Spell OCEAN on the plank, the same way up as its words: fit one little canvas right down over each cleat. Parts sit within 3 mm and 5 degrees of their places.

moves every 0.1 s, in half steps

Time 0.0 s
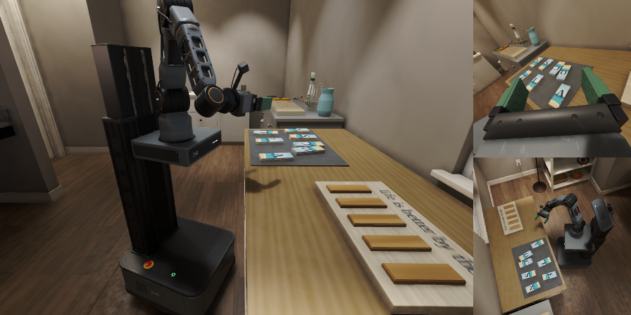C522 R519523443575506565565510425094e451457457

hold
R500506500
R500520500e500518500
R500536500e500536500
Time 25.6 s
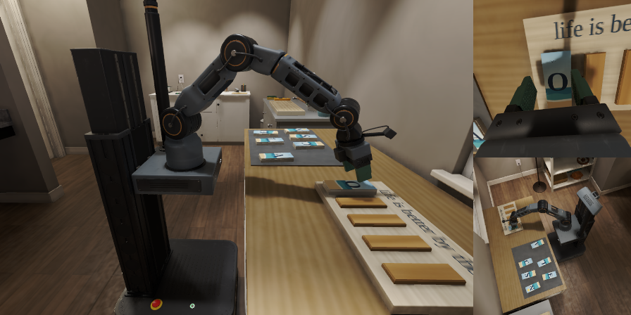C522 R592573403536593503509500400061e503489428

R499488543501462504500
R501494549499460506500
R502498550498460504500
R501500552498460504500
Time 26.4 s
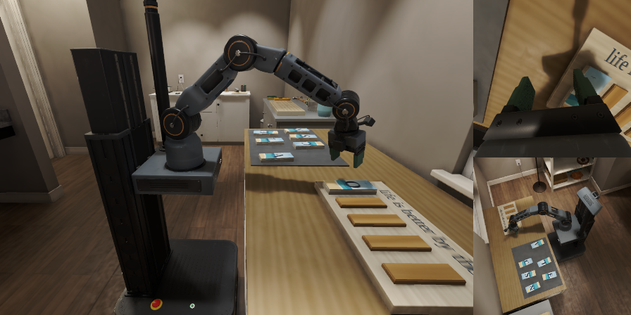C522 R591572423524596518561499421068e505489434

R500500550498462504500
R500500550498460504500
R500500550498460504500
R500500550497462502500
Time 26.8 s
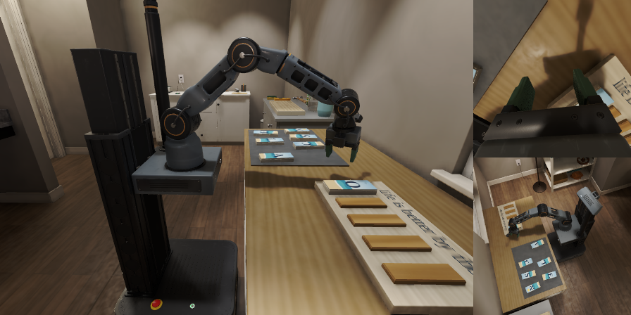C522 R591572434515596522581500442068e507491437

R498500548497462502500
R500500550497462502500
R501502549497462502500
R500500550497462502500
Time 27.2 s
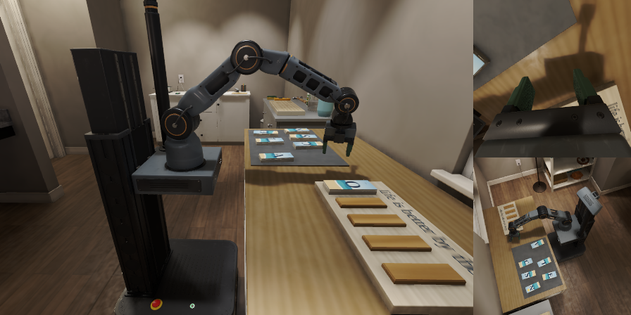C522 R591572444508597522594500466068e509492441

R498500548496460501500
R501500549497460500500
R501500549497462500500
R501500549496462501500
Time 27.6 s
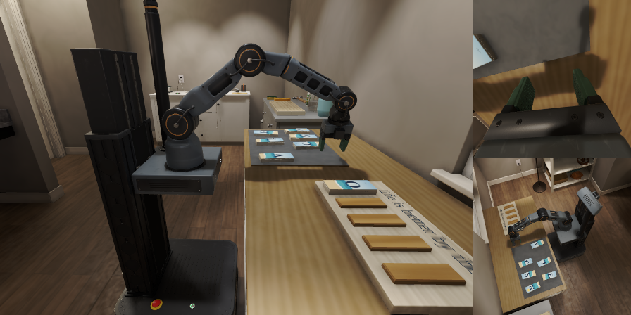C522 R591572454502598521600500494068e511494446

R498500548496462501500
R501500549496462501500
R500500547497462500500
R501502549497460500500
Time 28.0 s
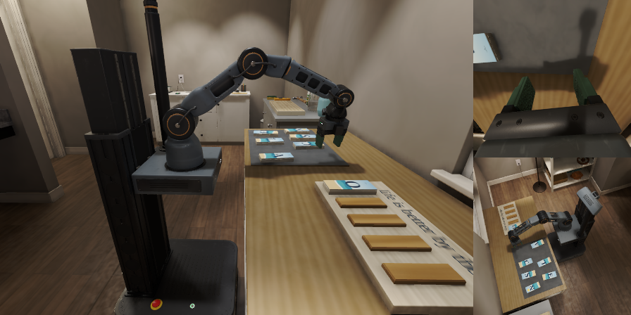C522 R591572464496598517598500522068e513496451

R501500549496460498500
R501500549496462498500
R500500547496462498500
R500500547496462498500
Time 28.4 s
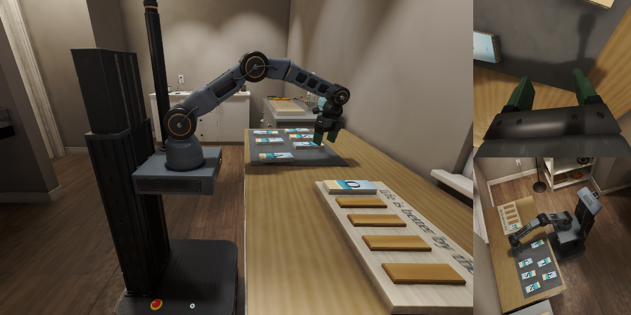C522 R591572474493599513588500548068e514499457

R503500548496460498500
R501500549496460498500
R501500549498462497500
R503500548498462497500
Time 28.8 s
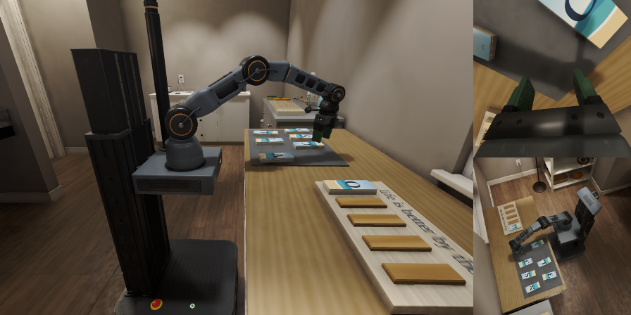C522 R591572484492599508571500571068e515502462

R503502548498462497500
R501506549498460497500
R501508549498460497500
R503514548498462497500
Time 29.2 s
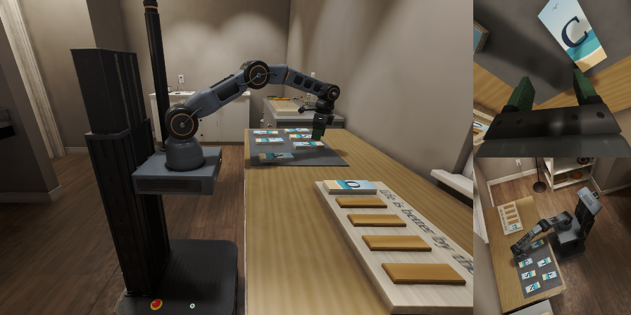C522 R591573495492600504547500588068e516506468

R503518548499462496500
R501520549499462496500
R502520546499462496500
R504520542499462496500
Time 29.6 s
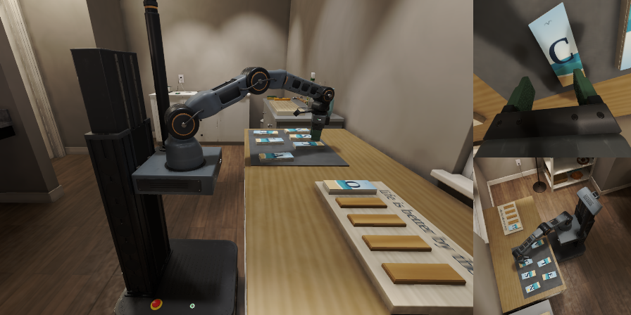C522 R591577505495600501521500598068e517511474

R502518536499464496500
R502516526500470497500
R500510517500478497500
R502506509499488498500
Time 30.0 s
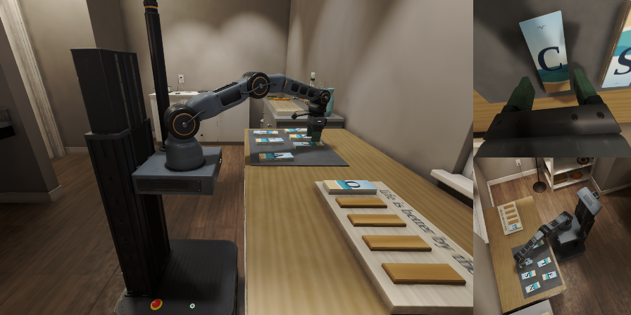C522 R592580510497600500499500600068e517515477

hold
R500502500500498500500
hold
hold
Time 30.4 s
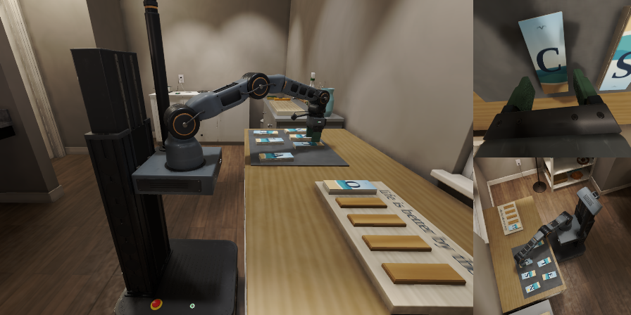C522 R592580511497600500497500600068e517515478

hold
R500506500
R500512500
R500522500501500502500
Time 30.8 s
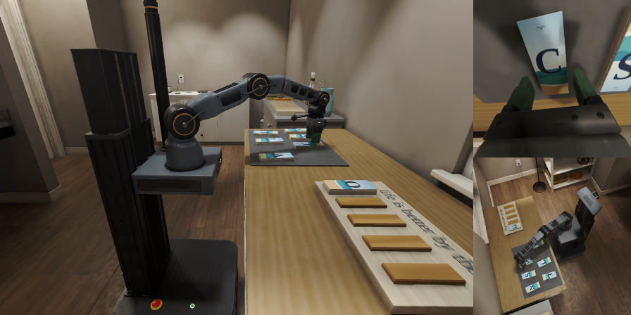C522 R592582511497600500497500600068e517516478

R499526498
R500530497
R499530498
R500526500
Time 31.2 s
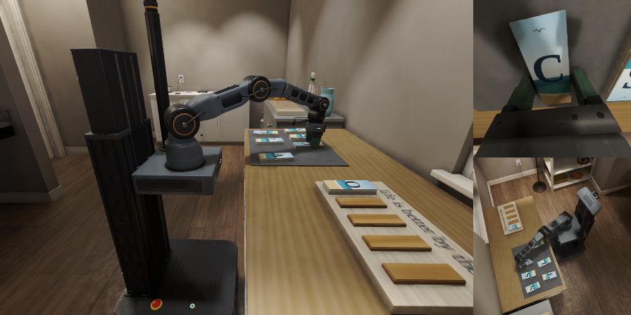C522 R592588511496600500497500600068e518518478

R500516500
R500508500
hold
hold
R500500500500502500460
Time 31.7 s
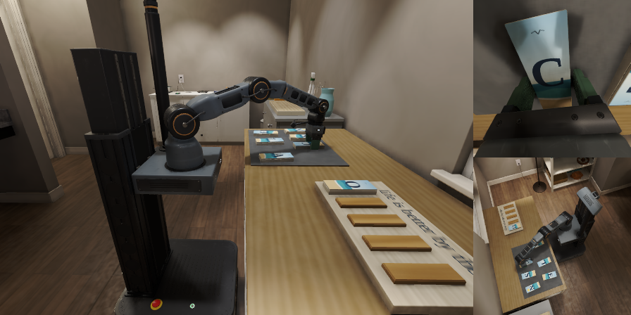C522 R592590511496600500497500600068e518519478

R500500500500502500460
R500500500500500500460
hold
R500500500500500500460
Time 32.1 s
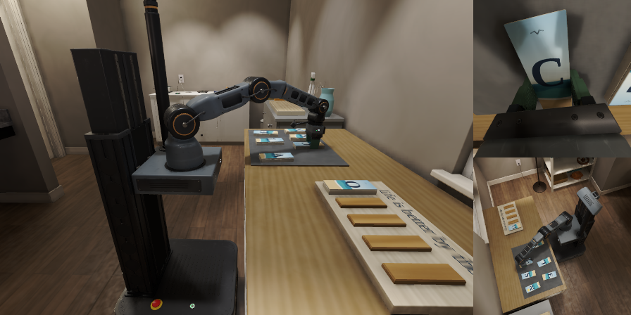C522 R592590511496600500497500600056e518519478

R500500500500500500490
R500500500500500500490
R500500500500500500490
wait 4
R500492500
R500482500
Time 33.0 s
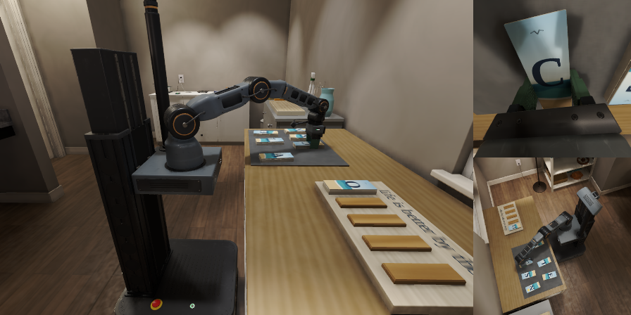C522 R592589511496600500498500600055e518519478

R500468500
R500460497
R501452494500506500500
R499452488500512500500
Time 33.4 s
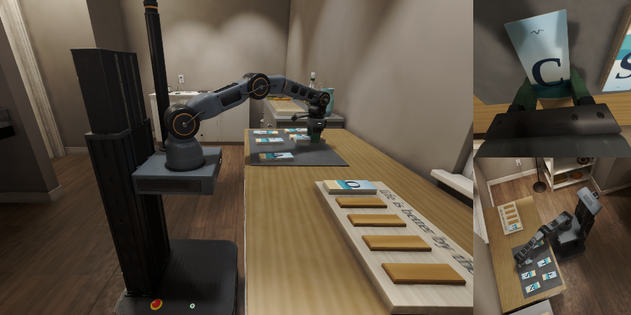C522 R592581510496600500500500600055e517516477

R497456480500522500500
R496464468500532500500
R497476455500538500500
R495488446500540500500
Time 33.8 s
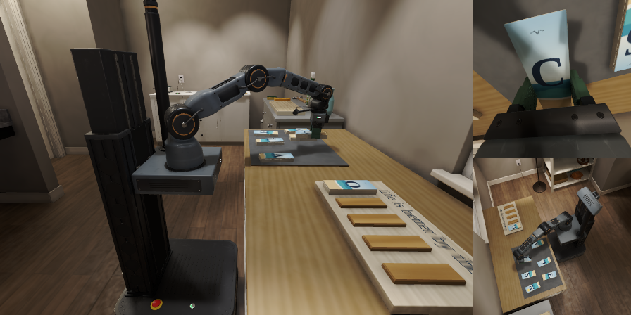C522 R591574503497600501523500597055e516508473

R495496442500540500500
R493498440500540500500
R495500439500540500500
R495500439500542500500
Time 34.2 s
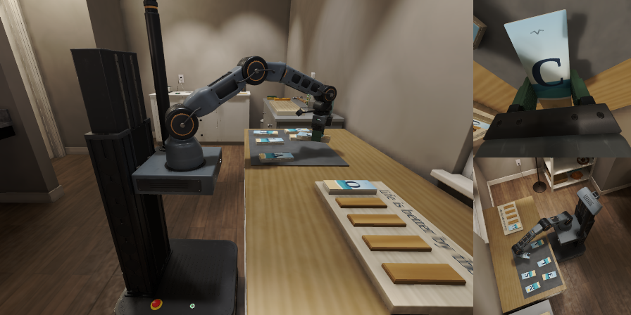C522 R590574490498600502551499586055e514502467

R495500439500540500500
R495498439500540500500
R495498439500540500500
R493498440500542500500
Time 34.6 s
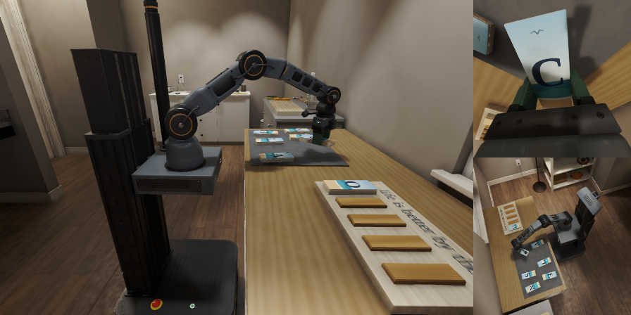C522 R589574478498600503573499568055e512497461

R493500440498540501500
R495500439498540501500
R495500439500540500500
R495500439500540500500
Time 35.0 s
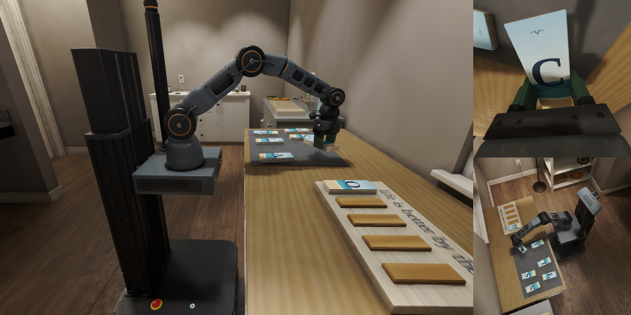C522 R588574465499600503590500543055e511494455

R495498439500540500500
R495500439500540500500
R495500439500542500500
R495498439500542500500
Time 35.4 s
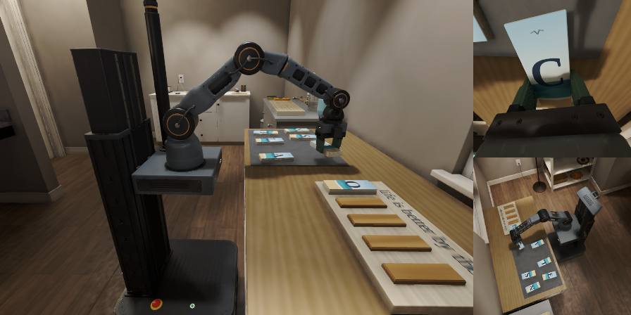C522 R587574452500600504599500515055e510492450

R495498439500540500500
R493500440498540501500
R493500440498540501500
R495500439500540500500
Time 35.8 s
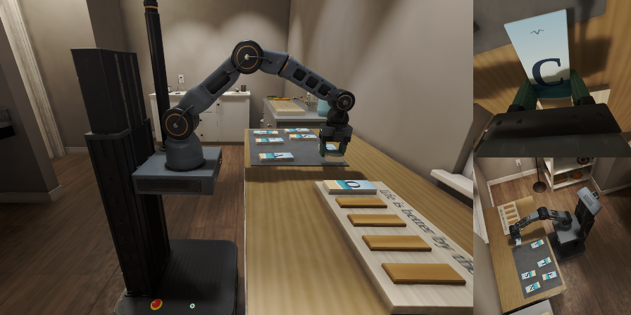C522 R586574440500600503599500486055e509492444

R495500439499540498500
R495500439499540498500
R493500440500540500500
R494500438500542500500
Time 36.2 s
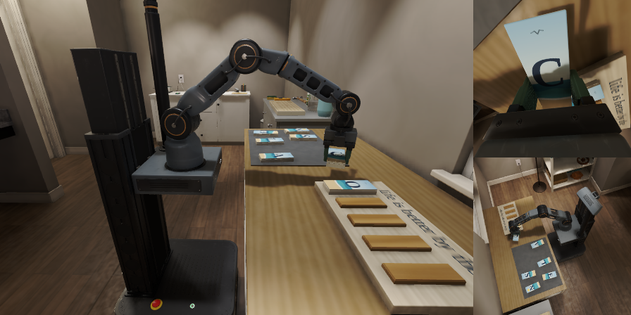C522 R585574427502600503591500458055e508491439

R495500439500542500500
R495500439500540500500
R495500439500540500500
R495500439500540500500
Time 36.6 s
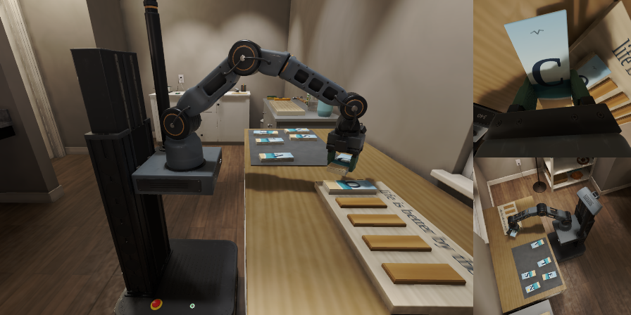C522 R585574414502600502574500433055e508492433

R493500440498540501500
R493500440498540501500
R493502440500540500500
R495504439500540500500
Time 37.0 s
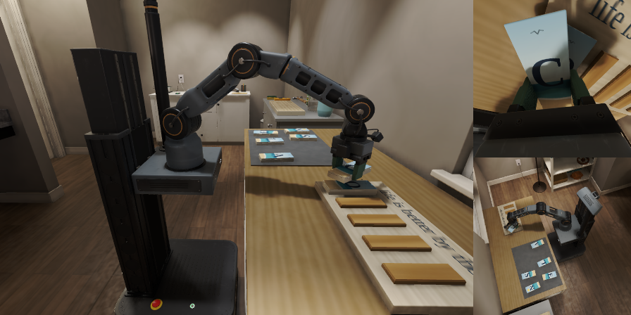C522 R583574402502600502551500414055e508494428

R495504439499540498500
R495506439499540498500
R493508440500540500500
R495508442500540500500
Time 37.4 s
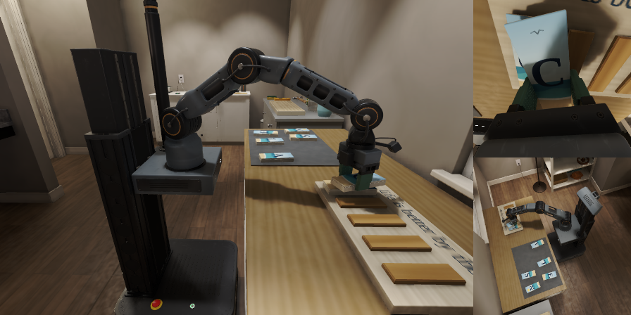C522 R583576389503600501524500403055e508498422

R496508451500540500500
R497504462500536500500
R498504474500528500500
R498502484498518501500
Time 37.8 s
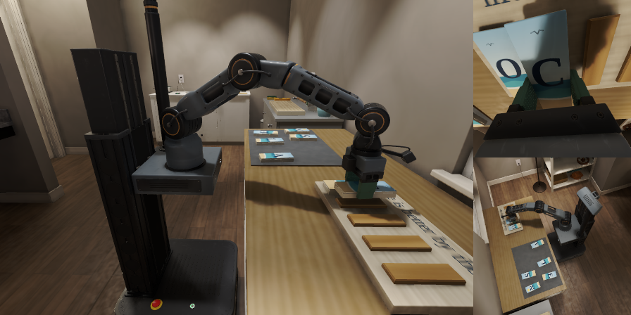C522 R582577382503600500500500400055e509501418

hold
R499500498500502500500
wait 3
R500500500
hold
hold
R500504500
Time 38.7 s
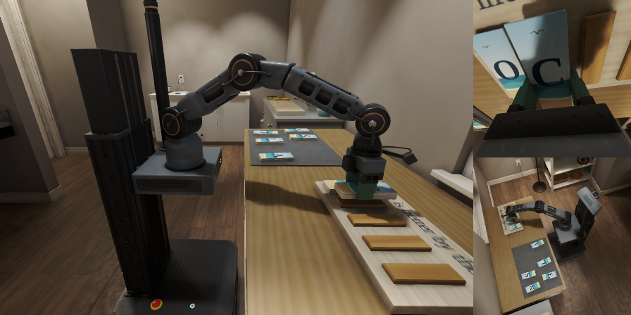C522 R582577381503600500498500400055e509502418

R500508500
R499514498
R499518498
R498522501
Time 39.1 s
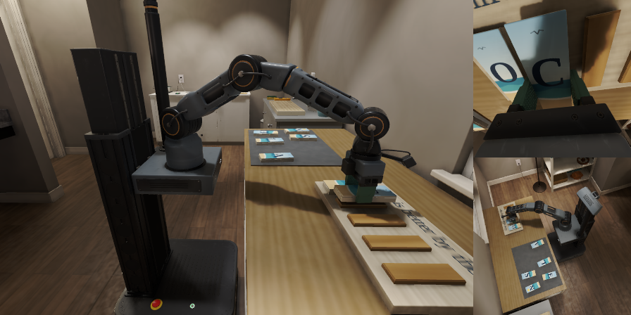C522 R582580381502600500499500400055e510503417

R498524501
R500522500
R502520499
R500516500
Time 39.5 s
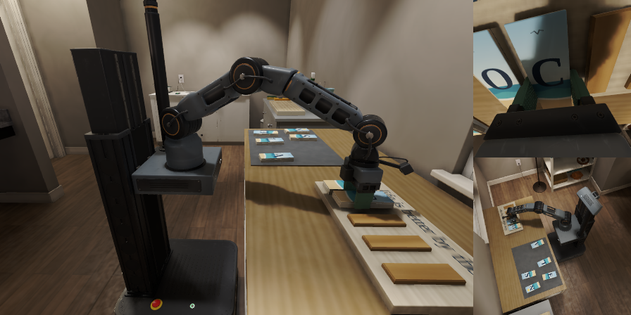C522 R581584381502600500498500400055e510504417

R503514500
hold
hold
R503504500500500500510
R503504500500500500506
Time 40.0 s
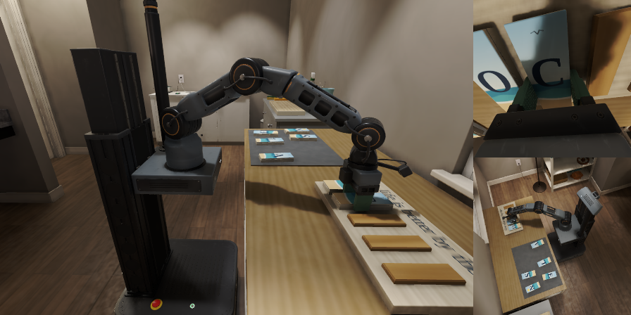C522 R581585381503600500498500400055e510504417

hold
hold
hold
hold
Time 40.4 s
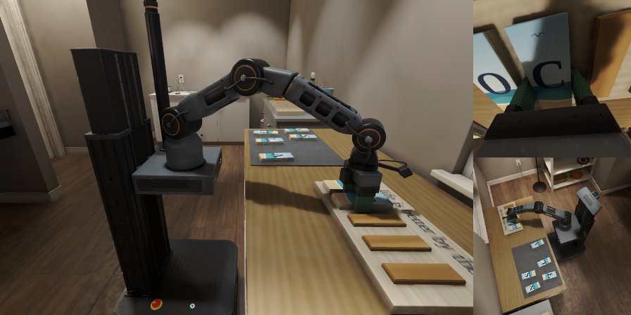C522 R582586381503600500498500400061e511505417

R500494500
R500490500
R500480500
R500472500
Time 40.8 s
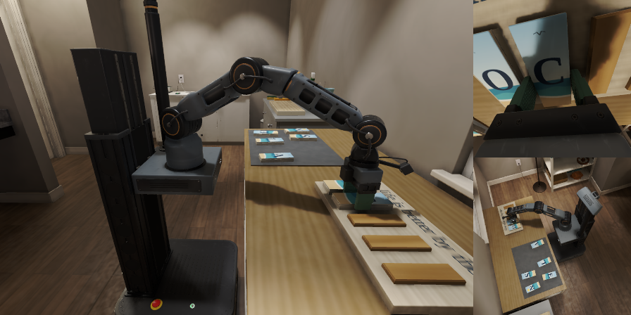C522 R582583381503600500498500400061e510504417

R500464503500496500500
R497462510500492500500
R495462524500484500507
R491466539500474500500
